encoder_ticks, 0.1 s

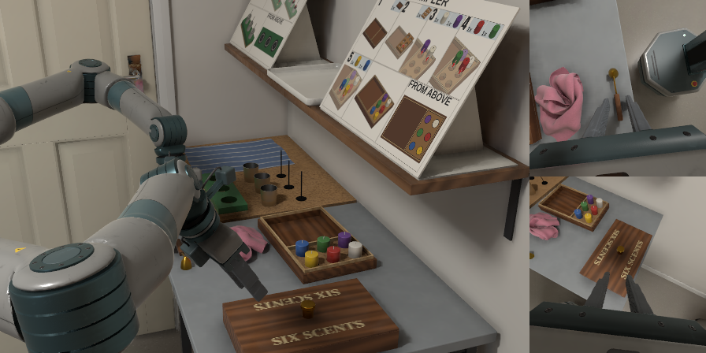R joints 113 60 -108 134 -108 65 -121, 566 -241 161, 50 18 -85, 34 -94 0, 38. L joints 94 52 -103 120 93 -66 -24, 515 191 31, -1 -26 -97, -100 2 0, 38. Torso joints 572. Base. Camera 324 -1124 751, 27 88 -39, 95 -30 -1
3334,2731,820,3569,823,2788,671,38,3117,2634,878,3415,3111,1292,1770,38,572,0,0,2048

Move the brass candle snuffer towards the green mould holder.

3332,2731,819,3570,820,2787,673,38,3105,2630,863,3413,3091,1311,1773,38,574,0,0,2048
